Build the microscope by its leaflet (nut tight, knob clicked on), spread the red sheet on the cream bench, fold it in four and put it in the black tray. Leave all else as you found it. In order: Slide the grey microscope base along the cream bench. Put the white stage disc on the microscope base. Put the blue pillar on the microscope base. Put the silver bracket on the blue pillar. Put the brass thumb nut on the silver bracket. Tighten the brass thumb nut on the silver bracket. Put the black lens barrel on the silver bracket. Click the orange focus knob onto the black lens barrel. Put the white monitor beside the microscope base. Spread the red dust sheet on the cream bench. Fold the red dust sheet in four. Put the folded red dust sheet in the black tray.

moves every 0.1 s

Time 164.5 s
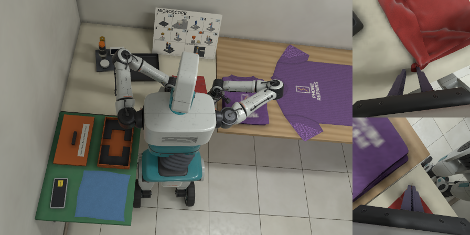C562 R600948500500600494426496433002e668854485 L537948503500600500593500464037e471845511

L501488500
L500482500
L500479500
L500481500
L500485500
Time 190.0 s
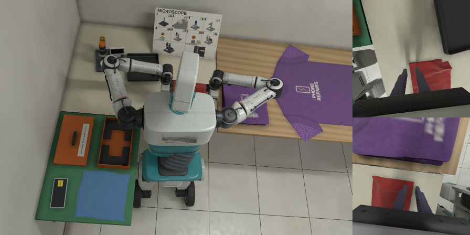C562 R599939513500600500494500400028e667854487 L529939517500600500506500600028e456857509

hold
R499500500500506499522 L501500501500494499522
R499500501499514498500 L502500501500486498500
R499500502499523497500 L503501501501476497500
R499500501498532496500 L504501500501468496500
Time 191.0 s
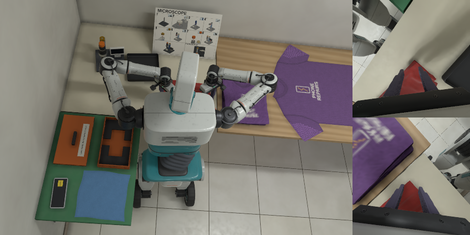C562 R597939514506599488415499447050e660854495 L532939518508599510423500564050e453859508

R495499501495541498500 L503500502505460498500
R491500505495538498500 L507500502505462498500
R485502512496533499500e489500511 L513501502504467499500
R476503522497520500500 L523503501503480499500
R470504530499507500500 L532504500501493500500
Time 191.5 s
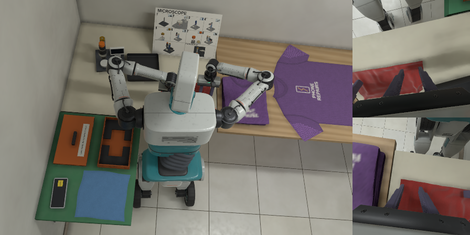C562 R590940519498598478400500507050e655854500 L539940519502598521400500508050e464861511

R464505535 L537505500500499500500
R462505537 L540505500
R463505536 L540504500
R466504533 L537504500
R474503526 L527503500
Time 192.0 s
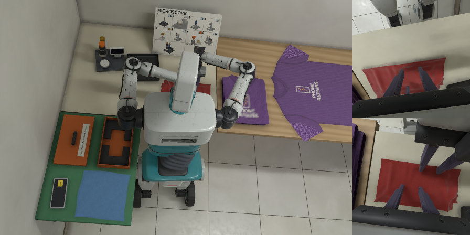C562 R570942538499597477400500508050e633858514 L559942519501598521400499507050e485865513

R483502517 L518502500
R492501509 L509501500
L503500500
hold
hold
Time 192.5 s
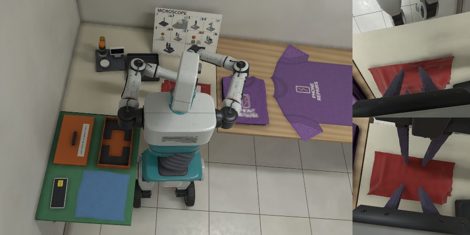C562 R566943543498598478400500507050e627859516 L564943519501598521400500507050e489866513

R500504500 L500504500
R500508500 L500508500
R500512500 L500512500
R500513500 L500513500
R500511500 L499510500
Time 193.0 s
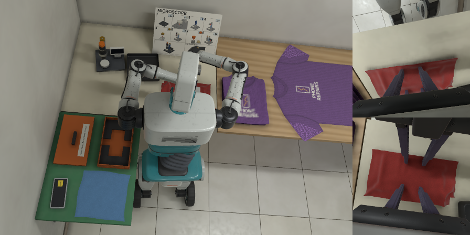C562 R566948543498598478400500507050e627861517 L564947519501598521400500507050e490868513

R500506500 L500506500
R501504500 L500503500
hold
hold
R501504500500499500490 L500502500500499500490
R501504500500499500490 L500502500500499500490
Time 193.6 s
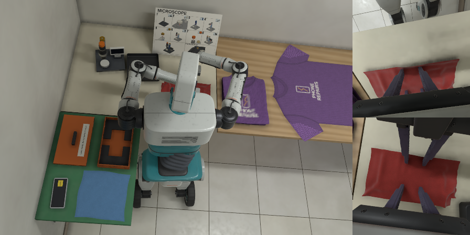C562 R566948543498598479400500506050e627862517 L564949519501598522400500506050e490869513

R501504500500499500490 L500503500500499500490
L500502500499499500490
R500504499499500500490 L500502500499499500490
R500504499499500500490 L500503501500500500490
R501504499500501500490 L500502501500501500500
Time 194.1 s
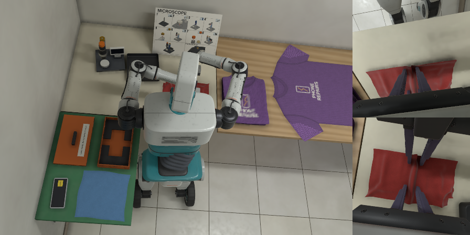C562 R566948543499598479400500506030e626862517 L564949519501598521400500506031e490869513

R501504499500501500490 L500502500500501500490
R501504499499500500490 L500502500500500500490
L499502500500500500490
R500504499500500500490 L499503500500500500490
R500504499500500500490 L500502500500500500494
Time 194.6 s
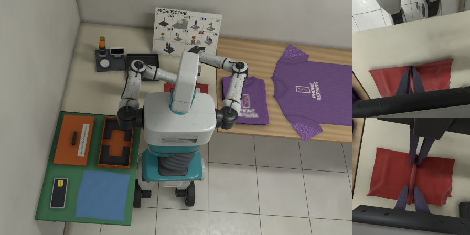C562 R566948543498598479400500506021e627862517 L564949519502598522400500506004e490869513

R501504499499500500490 L500502500500500500494
R501504499499500500491
R501504499500500500494
R501504499500500500495
R501504499499500500495
